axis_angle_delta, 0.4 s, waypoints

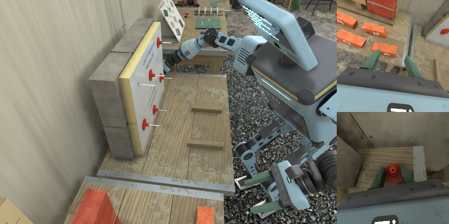R 474 -811 21, 77 -22 -60, -27 -96 0, 40. L 555 348 288, 72 -34 -61, -42 -91 1, 68. Base. Camera 863 558 862, -25 -72 -65, -93 36 -4

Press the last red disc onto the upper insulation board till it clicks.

right position: 0.0 0.0 0.0; rotation: 0.75 -0.64 0.16 0.4; gripper: 0.0
left position: 0.1 -0.1 -0.1
base: 0.0 0.0 0.0
